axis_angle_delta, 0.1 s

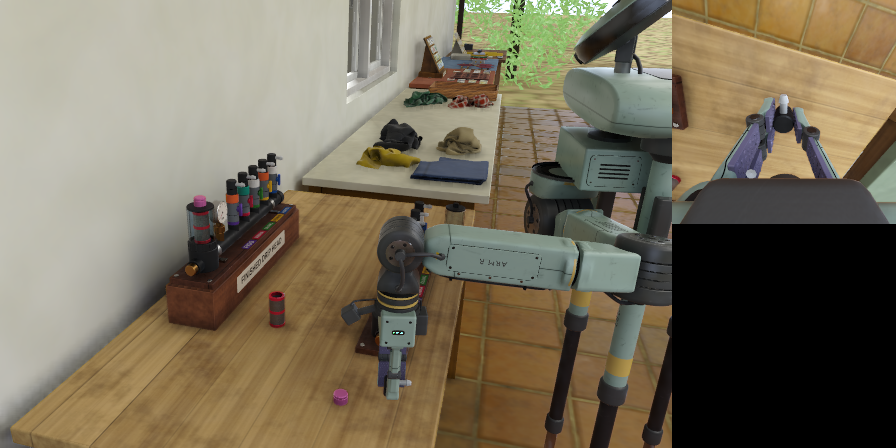R 550 383 871, 0 0 -100, -9 100 0, 22. Base. Camera 559 1189 1459, 10 -93 -36, -99 -12 2

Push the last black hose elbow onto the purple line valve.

position: 0.0 -4.7 3.3; rotation: -0.02 0.13 -0.99 2.1; gripper: 1.2
base: 0.0 0.0 0.0
